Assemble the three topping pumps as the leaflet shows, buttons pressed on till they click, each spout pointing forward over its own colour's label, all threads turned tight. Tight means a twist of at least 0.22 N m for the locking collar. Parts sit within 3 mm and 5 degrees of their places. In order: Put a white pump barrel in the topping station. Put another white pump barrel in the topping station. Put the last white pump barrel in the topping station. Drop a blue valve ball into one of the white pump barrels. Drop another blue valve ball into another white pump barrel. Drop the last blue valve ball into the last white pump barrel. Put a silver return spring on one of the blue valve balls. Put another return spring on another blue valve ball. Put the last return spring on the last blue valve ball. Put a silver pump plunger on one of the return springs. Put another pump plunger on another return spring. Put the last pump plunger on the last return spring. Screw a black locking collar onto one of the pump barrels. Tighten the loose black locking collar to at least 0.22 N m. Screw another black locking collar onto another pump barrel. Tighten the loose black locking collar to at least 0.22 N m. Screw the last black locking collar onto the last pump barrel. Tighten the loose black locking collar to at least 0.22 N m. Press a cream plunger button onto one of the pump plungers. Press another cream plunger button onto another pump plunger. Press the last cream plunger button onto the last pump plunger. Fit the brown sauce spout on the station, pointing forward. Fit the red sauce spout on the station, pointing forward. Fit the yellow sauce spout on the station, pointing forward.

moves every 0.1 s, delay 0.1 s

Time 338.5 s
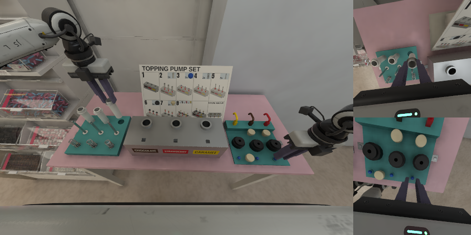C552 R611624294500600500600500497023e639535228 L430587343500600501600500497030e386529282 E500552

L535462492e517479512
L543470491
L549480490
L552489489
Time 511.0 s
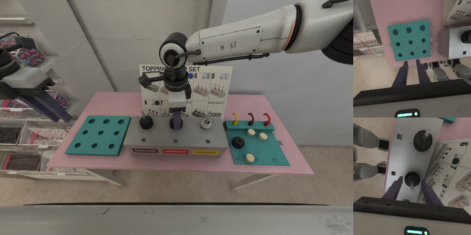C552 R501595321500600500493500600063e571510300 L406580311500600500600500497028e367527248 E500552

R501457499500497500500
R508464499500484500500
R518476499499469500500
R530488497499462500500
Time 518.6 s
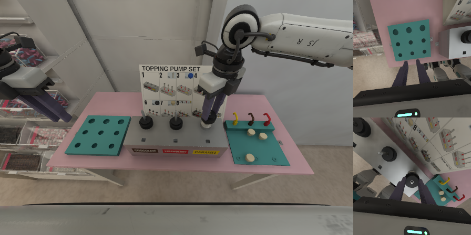C552 R532585320500600500582500557041e602522292 L406579311500600500600500497028e367527248 E500552

R500510500e500501500
R500521500
R500521500
R500516500
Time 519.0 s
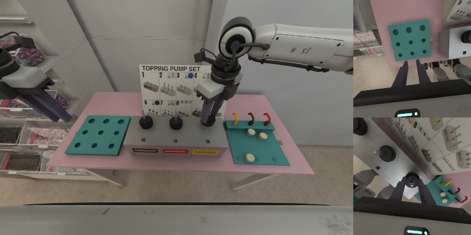C552 R532591320500600500582500557041e602523292 L406579311500600500600500497028e367526248 E500552

R500512500
R500509500
R500505500
hold
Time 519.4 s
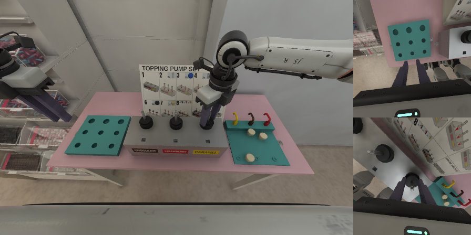C552 R532595321500600500582500557041e602526293 L406579311500600500600500497028e367526248 E500552

hold
R501502500500510500500
R501502500500529500500
R501502500500542500500
R501502500499545500500
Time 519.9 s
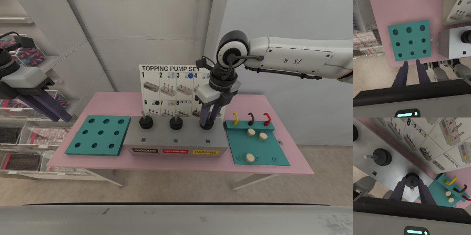C552 R532595321500600501592500539041e602526293 L406579311500600500600500497028e367527248 E500552

R500502500500546500500
R500502499500546500500
R500502500500546500500
R500502500500546500500
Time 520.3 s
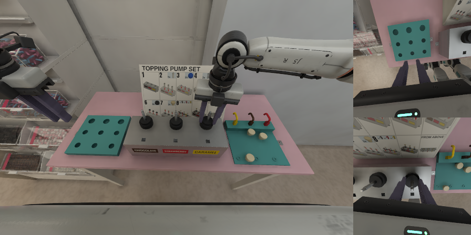C552 R532595321500600500596500472041e602526293 L406579311500600500600500497028e367526248 E500552

R500502500500546501500
R500502500500546501500
R500502500500547500500
R500501500500547500500
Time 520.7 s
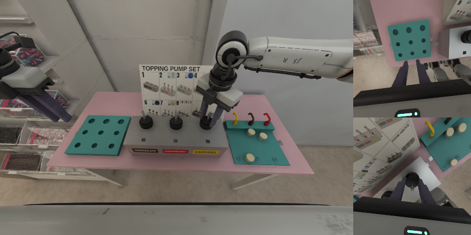C552 R532596321500600500557500418041e602526293 L406579311500600500600500497028e367526248 E500552

R500501500500546500500
R500501500501546500500
R500501500501546500500
R500502500500546500500
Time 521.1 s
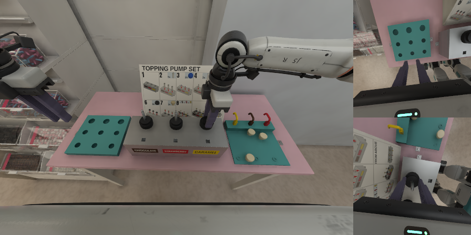C552 R532596320500600500490500400041e602525293 L406579311500600500600500497028e367526248 E500552

R500502500501546500500
R500501500501546500500
R500502500500546500500
R500502500500546500500
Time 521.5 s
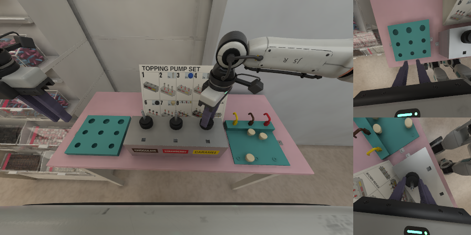C552 R532596320500600500429500430041e602525293 L406579311500600500600500497028e367526248 E500552

R500502500500545500500
R500501500500545500500
R500501500500546500500
R500502500500546500500
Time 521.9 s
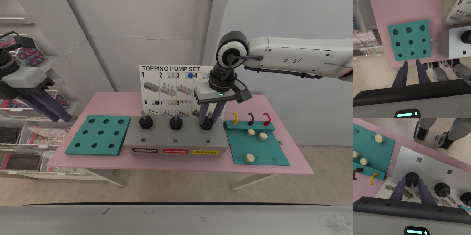C552 R532596320500600500400500491041e602525293 L406579311500600500600500497028e367526248 E500552

R501502500500546500500
R501502500500546500500
R501501500500546500500
R501502500500546500500
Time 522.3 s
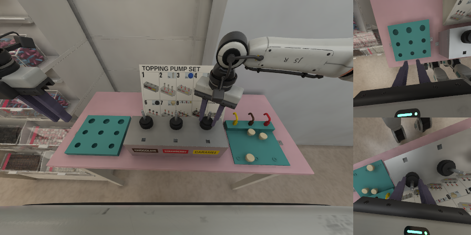C552 R532596320500600500418500557041e602524292 L406579311500600500600500497028e367526248 E500552

R501502500500545499500
R501502500500532499500
R501501500500513500500
hold
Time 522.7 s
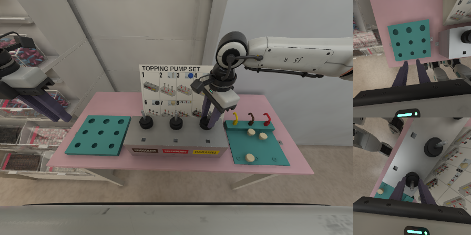C552 R532596321500600500466500594041e602524293 L406579311500600500600500497028e367526248 E500552

hold
R501501500500500499522
hold
hold
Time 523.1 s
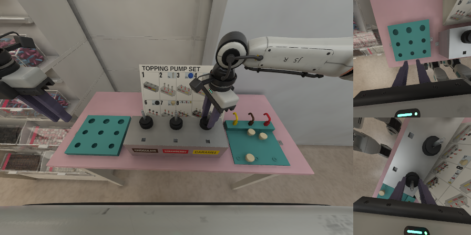C552 R532596320500600500468500595041e602524293 L406579311500600500600500497028e367526248 E500552

hold
hold
hold
R499500500500493500500
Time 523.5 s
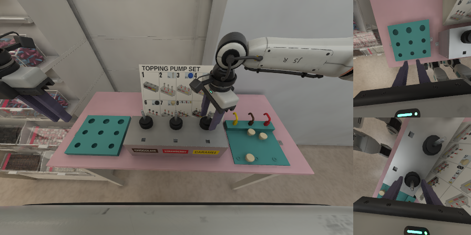C552 R533596320500600500468500595063e602524292 L406579311500600500600500497028e367526248 E500552

R499501500500472500500
R500501500500454500500
R500501500500446500500e500500500
R500501500500445500500
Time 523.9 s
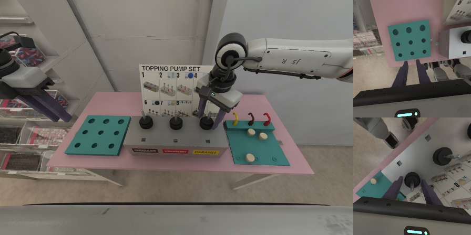C552 R532596320501600500428500569063e602525293 L406579311500600500600500497028e367526248 E500552

R500501500500445500500
R500501500499445500500
R500501500499446500500
R500501500500446500500
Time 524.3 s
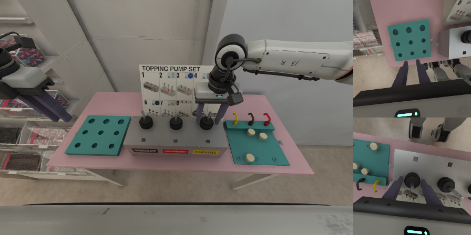C552 R532597320501600500400500492063e602526293 L406579311500600500600500497028e367526248 E500552

R500501500500445500500
R500501500500445500500e500500500
R500502500499445500500
R500501500499445500500
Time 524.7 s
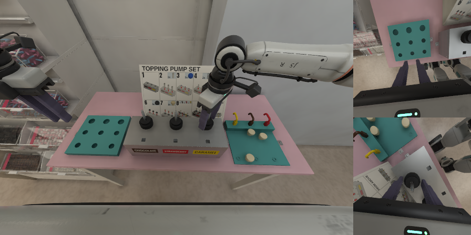C552 R532598320500600500439501421063e602528293 L406580311500600500600500497028e367527248 E500552

R500501500500446500500
R500501500500446500500
R500501500500445500500
R500501501499445500500e500500500
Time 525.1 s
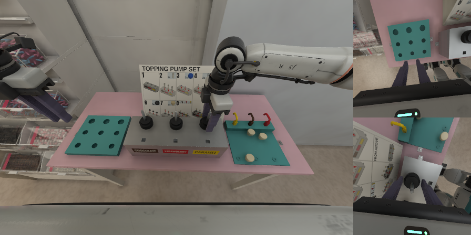C552 R532598320500600500517500401063e602529293 L406580311500600500600500497028e367527248 E500552

R500501500499445500500
R499501500500445500500
R500501500500446500500
R500501500500446500500
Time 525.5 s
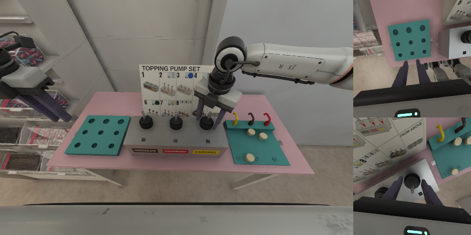C552 R532598320500600500585500447063e602529293 L406579311500600500600500497028e367526248 E500552

R500502500500445500500e500500500
R500502500500445500500
R500501500500445500500
R500501500500452500500
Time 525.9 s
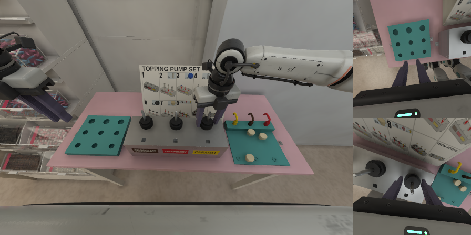C552 R532599320500600500596500527063e602530293 L406580311500600500600500497028e367527248 E500552

R500500500500473499500
hold
hold
R501500500500500500481
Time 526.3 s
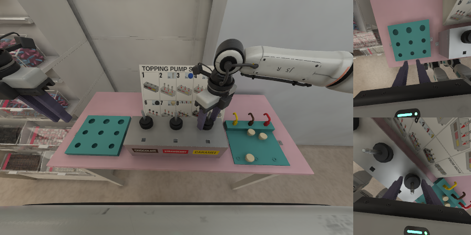C552 R532599320500600500582500558063e602531293 L406580311500600500600500497028e367527248 E500552

hold
R500500500
hold
R500500501500501500500
R500500501500517500500
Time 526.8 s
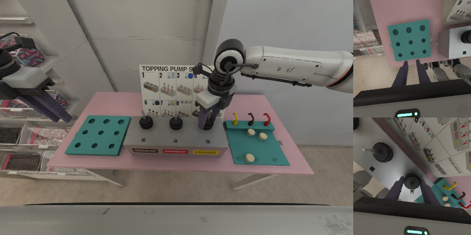C552 R532599320500600500581500558055e602531293 L406580311500600500600500497028e367527248 E500552

R500500501500539500500
R500500501500552500500e500497500
R500500501500555500500
R500500501500555500500
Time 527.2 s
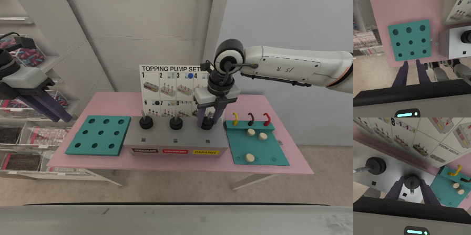C552 R532600320500600500599500513055e602531293 L406580311500600500600500497028e367527248 E500552

R500500501501555500500
R500500501501555500500e502498499
R500500501501555500500
R500500501501555500500
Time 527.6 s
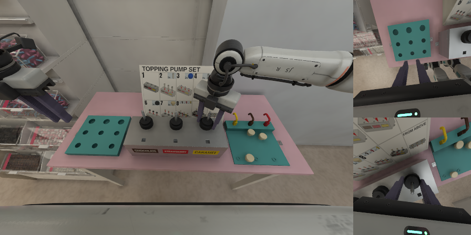C552 R532600320500600500576500435055e602531293 L406580311500600500600500497028e367527248 E500552

R500500501501555500500e502498499
R501500500501555500500
R501500500501555500500
R501500500501555500500e501496499
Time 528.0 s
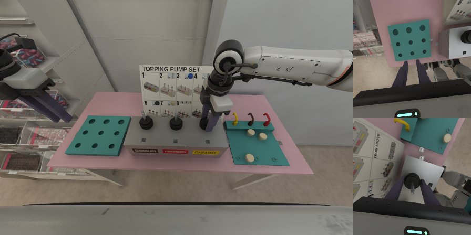C552 R532600320500600499503499400055e602530293 L406580311500600500600500497028e367527248 E500552

R501500500501555500500
R501500500501555500500
R501500500501555499500
R500500500501554499500
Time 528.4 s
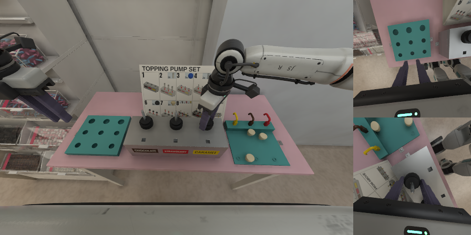C552 R532600320499600499428499431055e602529293 L406580311500600500600500497028e367527248 E500552

R500500500500554499500e500497500
R500500500500555499500
R500500500500555499500
R500500500500555499500
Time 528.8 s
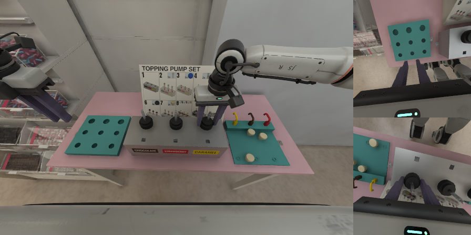C552 R532600321499600500400499506055e602528293 L406579311500600500600500497028e367527248 E500552

R500500500500555499500e498496501
R500500500500555499500
R500500500500554499500
R500500500500538499500
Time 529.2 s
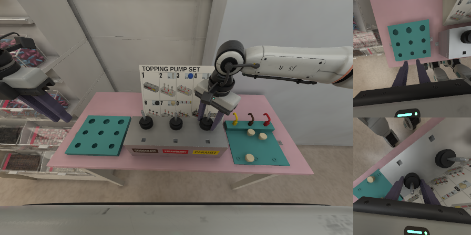C552 R532600321500600500438499578055e602528293 L406580311500600500600500497028e367527248 E500552

R500500500499516500500
hold
hold
R500500500500500500510
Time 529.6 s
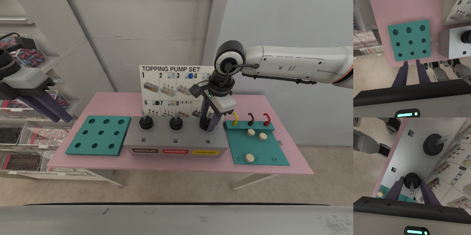C552 R532600321500600500468500595055e602528293 L406580311500600500600500497028e367527248 E500552

R500500500499500500508
hold
hold
R500500500500493500500
